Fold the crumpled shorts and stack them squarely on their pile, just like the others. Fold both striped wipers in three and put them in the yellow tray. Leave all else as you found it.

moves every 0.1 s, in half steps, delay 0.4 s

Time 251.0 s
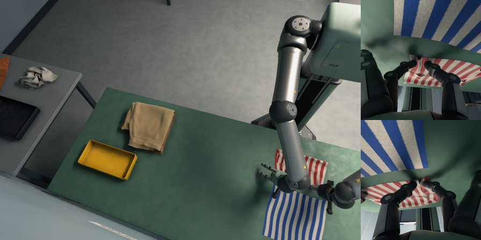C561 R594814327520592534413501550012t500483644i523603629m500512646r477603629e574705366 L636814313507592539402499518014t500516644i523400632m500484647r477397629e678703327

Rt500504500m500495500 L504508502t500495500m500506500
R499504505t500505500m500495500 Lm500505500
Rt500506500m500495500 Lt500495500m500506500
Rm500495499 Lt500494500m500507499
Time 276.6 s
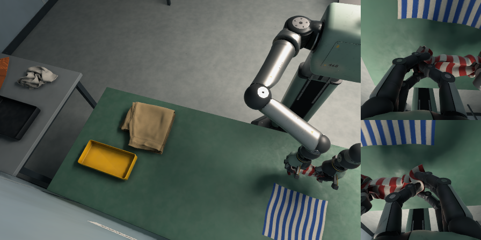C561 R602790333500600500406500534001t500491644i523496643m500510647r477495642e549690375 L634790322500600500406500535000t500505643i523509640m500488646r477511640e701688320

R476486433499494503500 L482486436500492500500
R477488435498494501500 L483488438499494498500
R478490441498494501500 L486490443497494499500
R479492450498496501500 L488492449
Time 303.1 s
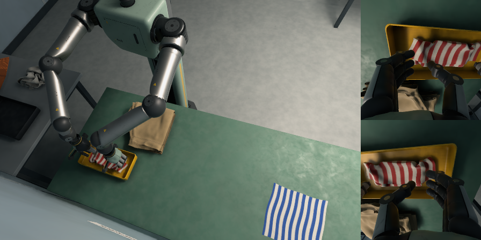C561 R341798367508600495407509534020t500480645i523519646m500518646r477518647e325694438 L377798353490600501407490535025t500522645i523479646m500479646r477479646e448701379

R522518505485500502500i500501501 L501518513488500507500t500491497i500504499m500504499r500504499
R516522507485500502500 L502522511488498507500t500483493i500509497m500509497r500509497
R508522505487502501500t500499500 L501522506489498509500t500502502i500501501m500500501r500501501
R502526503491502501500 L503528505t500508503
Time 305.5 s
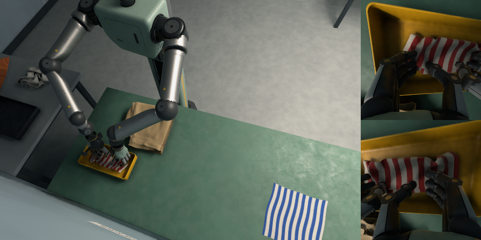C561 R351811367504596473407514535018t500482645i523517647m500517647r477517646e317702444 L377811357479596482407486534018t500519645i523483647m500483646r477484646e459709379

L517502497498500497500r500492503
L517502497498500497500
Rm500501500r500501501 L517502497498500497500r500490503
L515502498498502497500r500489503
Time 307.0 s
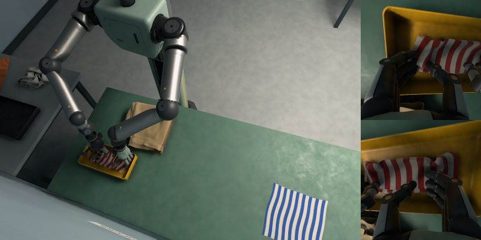C561 R351811367504596473407514535018t500482645i523517647m500517646r477516647e317702444 L381811356483596480407490535018t500519645i523483647m500483646r477484646e460708378

R485498507501500502500 Lr500488504
R484498508
R484500508499500503500 Lt500499500
R485500509499500503500 Lr500488503
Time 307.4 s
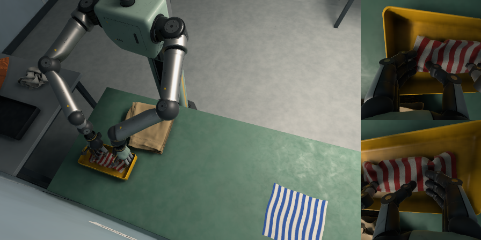C561 R350810368504596473407514535017t500482645i523517647m500517646r477517646e316702444 L381811356483596480407490535018t500519645i523483647m500483646r477484646e460708378

R486500508501500502500m500503501
R487498506501500502500r500500501
R485500507r500499500 Lr500488503
R485500507501500502500m500499500
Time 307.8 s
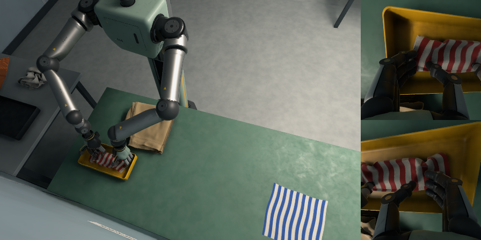C561 R346810369503596473407512535017t500482645i523517647m500516646r477517646e314701446 L381810356483596480407490535019t500519645i523483647m500483646r477483647e460708378

R485498507502500503500
R488498507
R490500506
R491500505499500503500
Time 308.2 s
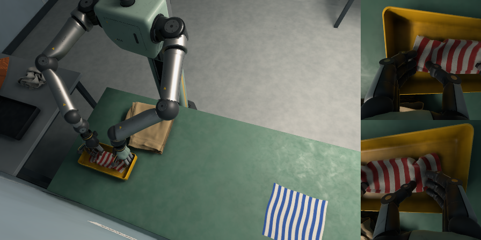C561 R343810371502596473407511535019t500482645i523517647m500519647r477518647e313700447 L381810356483597480407491535018t500519645i523483647m500483646r477483647e460708378

R493498504
R495498503
hold
hold
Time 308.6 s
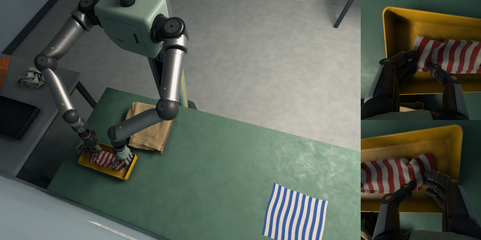C561 R340811372500597474407510535018t500481645i523517647m500517647r477517647e312700447 L381810356483596480407491535018t500519645i523483647m500483646r477483647e460708378

hold
R499486503 L507494500r500489502
R499474503502500499500t500502499 L507480500501500497500
R502464499508500498500t500503499 L504468500507500496500
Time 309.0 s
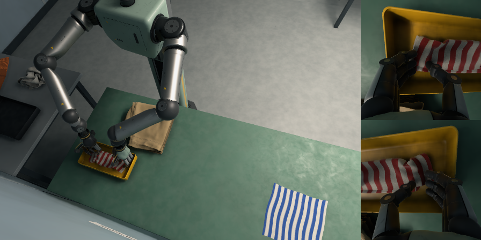C561 R338811372499597474407509535020t500480645i523517647m500517647r477517647e311700448 L381810356483596480407491535019t500519645i523483647m500483646r477482647e460708378

R501460497514498496500 L499460498513500494500r500505499
R502462492517498494500 L494458494517502494500r500509498
R503468486517498494500t500501500 L490464495517502494500r500509498
R506474482517498494500t500499501 L486472492517502494500r500506499
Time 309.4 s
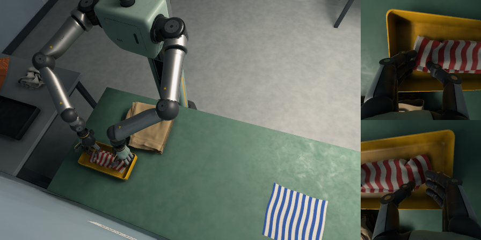C561 R338807372500597475407509535020t500479645i523517647m500517647r477517647e310698448 L382808356484597481407491535020t500520645i523483647m500483646r477473649e461707378

R505478481517498494500 L485478491517502494500
R505486485513500494500t500499500 L488486491513502494500
R504492491510500497500 L491492496510500497500
R503496498 L496496500
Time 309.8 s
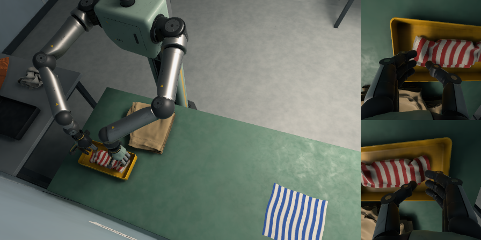C561 R339800370504599488406508534017t500482645i523517647m500517647r477517647e315694444 L380800354488599493407491535018t500519645i523483647m500483646r477481647e456703377

hold
R500498504
hold
hold
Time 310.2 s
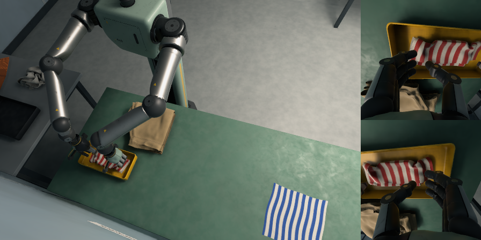C561 R339798367508600497407509535018t500481645i523517647m500517647r477517647e325694437 L378798353491600503407491534018t500519645i523483647m500483646r477483647e448701379

hold
hold
hold
hold
R502500508497500499500 L500498507497500499500
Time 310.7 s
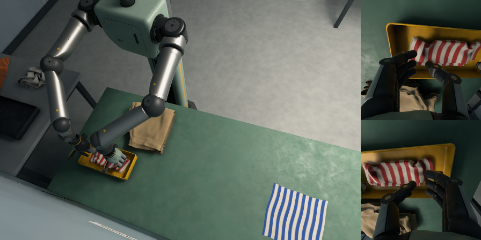C561 R339798367508600497407508535018t500481645i523517647m500517647r477517647e326694437 L378798353491600503407491534018t500519645i523483647m500483646r477483647e447701379

R505500509494500501500 L500500512494500501500
R506502510490500503500 L498502515491500505500
R507504512488502503500 L496504516490498506500
R509510511486502504500 L497508518488498507500
R510514508484502505500 L496512516486498508500
R510516508484502505500 L497516514485498507500
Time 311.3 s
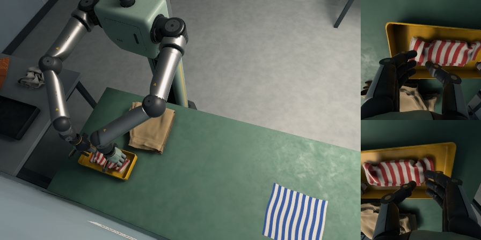C561 R340798367507600495407509535018t500481645i523517647m500517647r477517647e324694438 L377798353491600501407491535018t500519645i523483647m500483646r477483647e448701379

R509518506486500504500 L498518513485500507500
R509524504486500504500 L499522510488500507500
R509528504488502503500 L501524506490498506500
R508528502 L501526506493498504500
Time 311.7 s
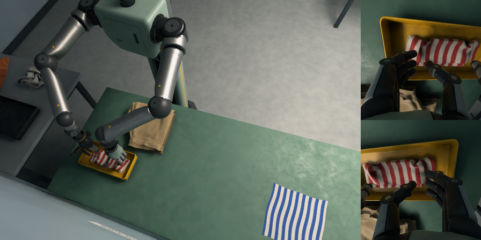C561 R342800368504599485407509535018t500481645i523517647m500517647r477517647e317694443 L376800356486599492407489534018t500519645i523483647m500483646r477483647e454703378

R507528500497500499500 L500528504497500502500
R507524500 L501524502
R507518500 L501518502
L501510502
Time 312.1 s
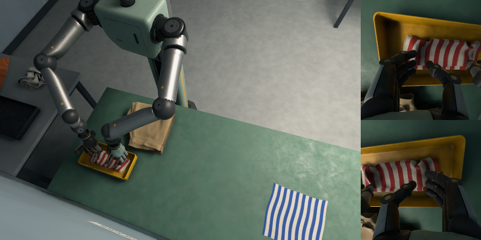C561 R343806369501597475407510535018t500481645i523517647m500517647r477517647e314698445 L376805358481597483407488534018t500519645i523483647m500483646r477483647e457706378

R502502503
R501504502 L499502503
Lr500499500
hold
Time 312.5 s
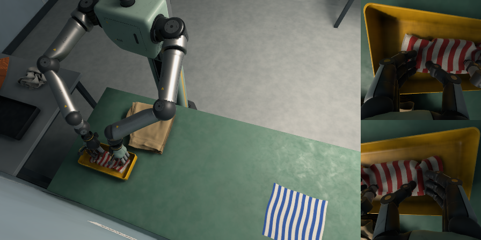C561 R345811368501597474407511535018t500481645i523517647m500517647r477517647e315701445 L376810358481596481407488535018t500519645i523483647m500483646r477483647e457709379

R501502502
R499502503 Lr500499501
R496502505498500501500
R491502505
R488502507
R485500509
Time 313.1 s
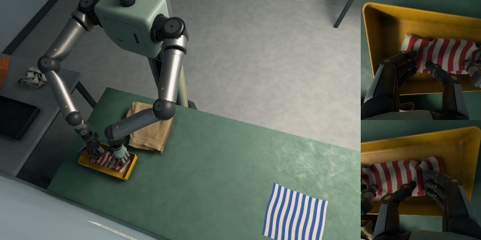C561 R345811368501597474407510535018t500481645i523517647m500517647r477517646e316701445 L376811358481596481407488535018t500519645i523483647m500483646r477483646e457709379

R482500509501500502500r500504502
R484500508
R485500507r500504502
R486500508t500501500r500504502
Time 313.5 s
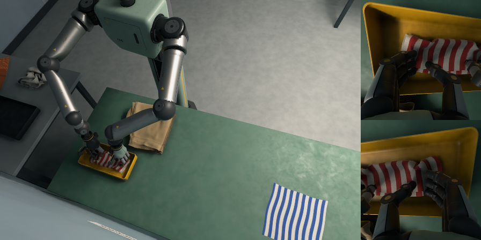C561 R343811369501596474407510535018t500481645i523517647m500517647r477514645e315701445 L376811358481596481407488535018t500519645i523483647m500483646r477483646e457709379

R488500507501500502500r500505502 Lr500498502
R490500506
R491500505r500506502
Rt500502500r500506501
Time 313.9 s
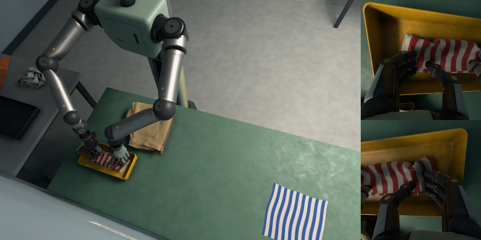C561 R340811370500597474407509535019t500481645i523517647m500517647r477515646e313701446 L376811358481596481407488535018t500519645i523483647m500483646r477484646e457709379

Lr500497501
hold
Rt500502499
hold
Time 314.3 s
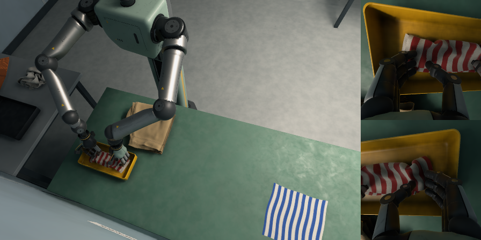C561 R338811371500597474407509535019t500480645i523517647m500517647r477516647e312700447 L376810358481596481407488535018t500519645i523483647m500483646r477484647e457709379

Rt500503499 Lr500497501
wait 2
R499498503498500501500
R499494503496500500500 Lr500496501
R502490503494500501500t500501500
R504486502491502501500r500499500
R508486502491502501500r500497499
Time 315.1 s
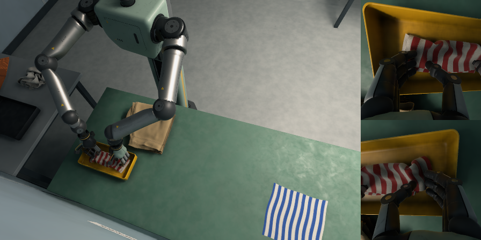C561 R338811371500597475407509535018t500482645i523517647m500517647r477517647e312700447 L376811358481596481407488535018t500519645i523483647m500483646r477484646e457709379

R508490502489500502500t500499500 Lr500497502
R510492501489500502500
R513494502490502499500
R515496502490502499500r500499500
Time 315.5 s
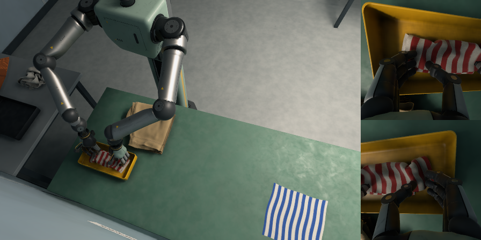C561 R338810371499596470407510535017t500483645i523517647m500517647r477521648e310700449 L376811358481596481407488535018t500519645i523483647m500483646r477483646e457709379

R516498500491500501500
R518498498491500501500
R520498495493502500500
R525500494
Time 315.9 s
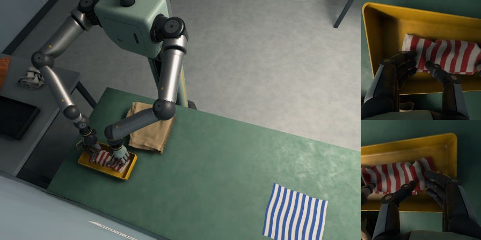C561 R340808371498593464407512535017t500482645i523517647m500517647r477518647e307699451 L376810358481596481407488535018t500519645i523483647m500483646r477483647e457709379

R525500492
R520504495
R512510497
R504512500
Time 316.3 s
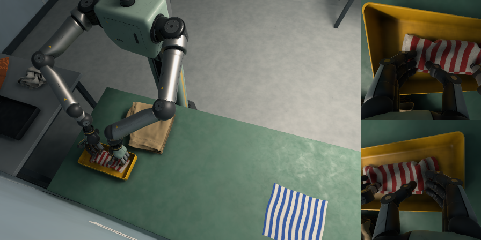C561 R344808370498591458407514535018t500482645i523517647m500517647r477517647e307701452 L376810358481596481407488535018t500519645i523483647m500483646r477483647e457709379

R501510502
R501506502 Lr500496501
hold
hold
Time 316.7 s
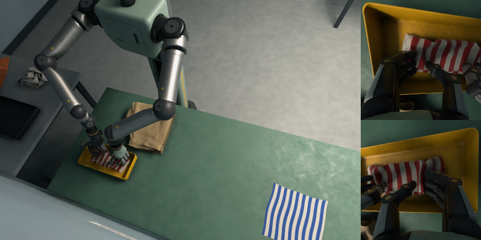C561 R348809369498591458407514535018t500482645i523517647m500517647r477517647e310702449 L376810358481596481407488535018t500519645i523483647m500483646r477483647e457709379

R500502504
R496502505500498500500
R491502505501498502500
R488502507r500503501
R488500507501500502500
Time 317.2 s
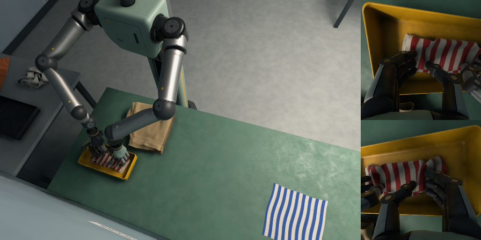C561 R348810368497591458407514535018t500482645i523517647m500517647r477516646e310703449 L376810358481596481407488535018t500519645i523483647m500483646r477483646e457709379

R486500508503500501500r500505502
R485500507503500501500
R484500508501500502500r500506502 Lr500496502
R484500508502500503500
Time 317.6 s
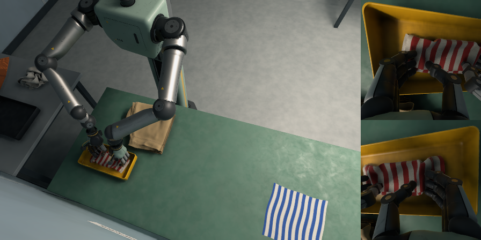C561 R347810369497591458407513534018t500482645i523517647m500517647r477514646e310703450 L376811358481596481407488535018t500519645i523483647m500483646r477483646e457709379

R485500507r500507502
R487500506501500502500
R485500507501500502500r500508503
R487502506503500501500
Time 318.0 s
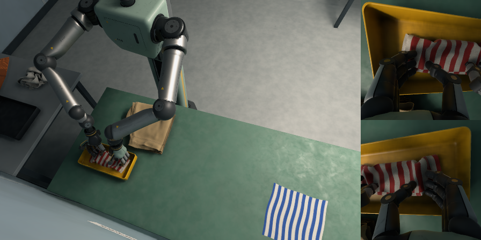C561 R344810370497591459407512535018t500482645i523517647m500517647r477514646e309702451 L376811358481596481407488535018t500519645i523483647m500483646r477483646e457709379

R489502505503500501500
R489502505r500508503
R491502505r500509503
R493502504
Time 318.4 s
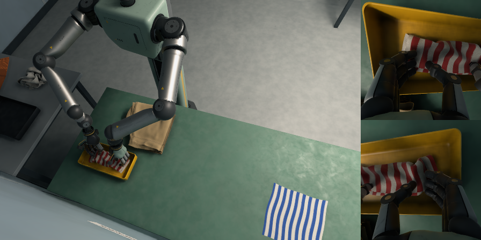C561 R341810371495592461407510535018t500481645i523517647m500517647r477515646e308701451 L376810358481596481407488535018t500519645i523483647m500483646r477483647e457709379

Rr500510503
Rr500510502
Lr500495502
R499500503r500510502
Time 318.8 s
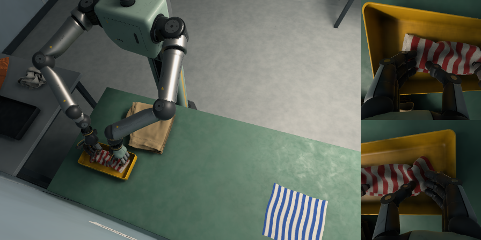C561 R339810372495592462407510535018t500481645i523517647m500517647r477515646e307701452 L376810358481596481407488535018t500519645i523483647m500483646r477483647e457709379

R499486503 L501492502
R498472501501500502500r500509502 L501480502
R500466500508498498500r500502501 L502472499503500498500r500497501
R502468496516498495500r500495499 L502468499508500498500r500502499
R502472492521498492500r500493498 L501470495511502495500r500503498
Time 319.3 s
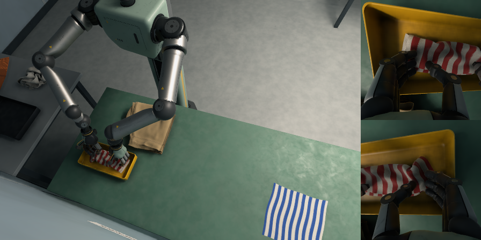C561 R339810372495592462407509535018t500481645i523517647m500517647r477517646e307701452 L376810358481596481407488535018t500519645i523483647m500483646r477484647e457709379

R502478487523498491500r500494498 L503476489514502492500r500503498
R503480482524498493500r500496499 L501478486515502491500r500502499
R502484480524498493500 L501480483515502491500
R504488479521498492500 L502486480514502492500
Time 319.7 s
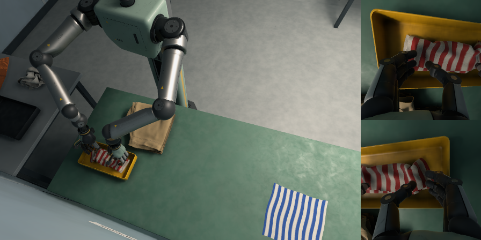C561 R338805372497595468407509535018t500481645i523517647m500517647r477523648e307697450 L376806358482597484407488534018t500519645i523483647m500483646r477480648e457706378

R505492481519498493500 L503490482510502494500
R503496486516500495500 L502494485509500495500
R503496489510500497500 L503496489507500496500
R501496495 L502496496
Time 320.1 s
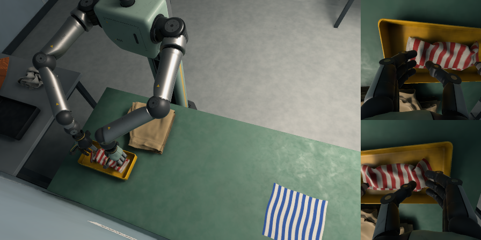C561 R338801368503599485407509535018t500481645i523517647m500517647r477517646e316695443 L376801354488599495407490535018t500519645i523483647m500483646r477483646e451703379

R501496502502500499500
L502498503500500500500
hold
hold
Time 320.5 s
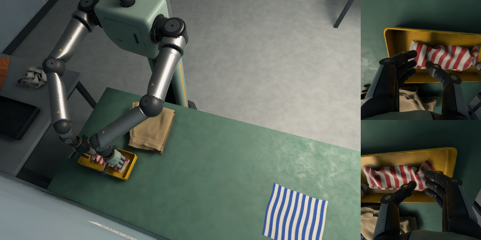C561 R339800364508600496407509535018t500481645i523517647m500517647r477517646e329696436 L376800351492600503407491535018t500519645i523483647m500483646r477483646e444702380

R498500508 L498500508 B502501501
R496500516 L495498515 B504502502
R493498523 L494498520500502500500 B507504503
R492498529500502500500 L492500526 B509506503
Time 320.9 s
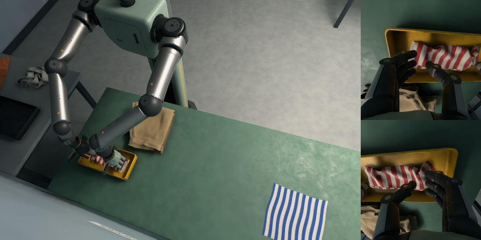C561 R339800364509600497407509535018t500481645i523517647m500517647r477517646e330696435 L376800350492600503407491535018t500519645i523483647m500483646r477483646e443702380

R492498533 L490500530500502500500 B511507504
R491500536500502500500 L490498530 B511507505
R490498534 L491496531500502500500 B511507505
R490496534500502500500 L491496531 B511506504
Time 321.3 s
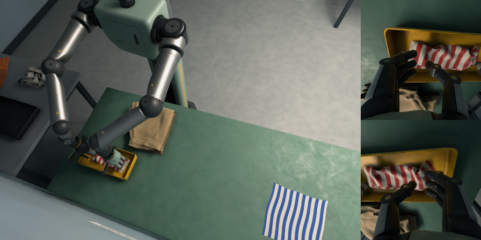C561 R339800364508600497407509534018t500481645i523517647m500517647r477517646e327696435 L376800351492600503407491535018t500519645i523483647m500483646r477483646e444702379

R493496530 L491498527 B510506504
R495500522 L492498521500502500500 B507505503
R497500514 L497498514 B505503502
hold
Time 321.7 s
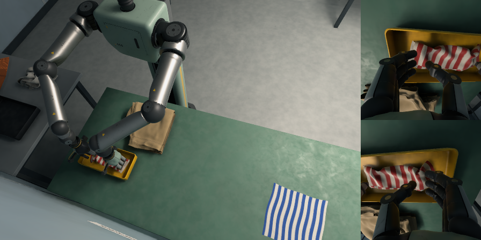C561 R339800364508600497407509535018t500481645i523517647m500517647r477517646e319694433 L376800351492600503407492535018t500519645i523483647m500483646r477483646e447702374

R499496505 L500498504
L500498504
hold
hold
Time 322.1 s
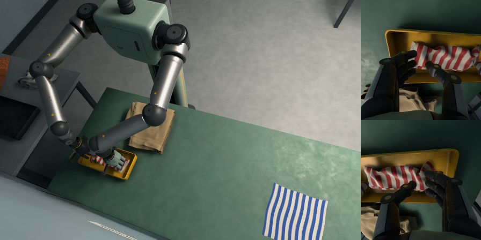C561 R339800364508600497406509534018t500481645i523517647m500517647r477517646e315694431 L376800350492600503407491535018t500519645i523483647m500483646r477483646e448703370

hold
R500498500502500499500 L499498503503500501500
R500500500505500497500 L496500505507500500500
R500504500509500495500 L494504506509502499500
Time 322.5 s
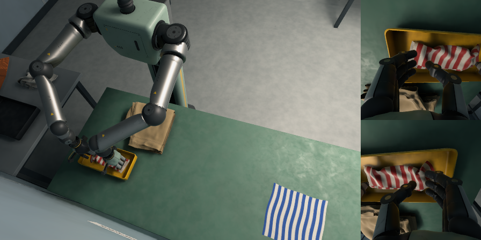C561 R339800364508600497406509534018t500481645i523517647m500517647r477517646e315694431 L376800350492600503407492535018t500519645i523483647m500483646r477483646e448703370

R502508499509498492500 L493508504511502498500
R502512499511498491500 L495512503513500499500
R503516501514498492500 L496514505514500501500
R503522501512500493500 L498520504514502501500
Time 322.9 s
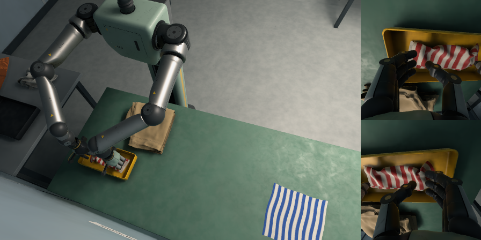C561 R339800364510599499407510535018t500481645i523517647m500517647r477517646e316694430 L375800351492599506407490535018t500519645i523483647m500483646r477483646e446703370

R506522499507500493500 L499522503512502500500
R505526501 L501524502
R505526504502500499500 L502526503502500499500
R504524507 L503524505
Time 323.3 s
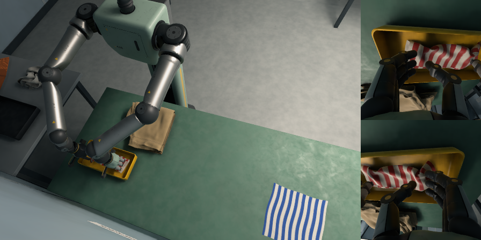C561 R339804363517598509407513534018t500481645i523517647m500517647r477517646e325697425 L374804351493598517407487534018t500519645i523483647m500483646r477483646e440705373

R505516504 L500516504
R503508505 L504508502
hold
Ri500501500m500500499 Li500498501
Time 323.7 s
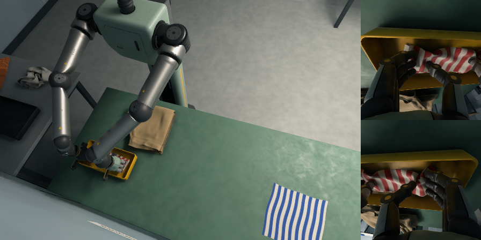C561 R340810363519597512407514535018t500481645i523517647m500517647r477517646e334704422 L373810351493597521407486534018t500519645i523483647m500483646r477483646e432708378

Li500497501
Li500496502
R500502507i500501501 L508502505
R498502508501500502500 L509502504i500495502
R496500509 L513502502499500498500
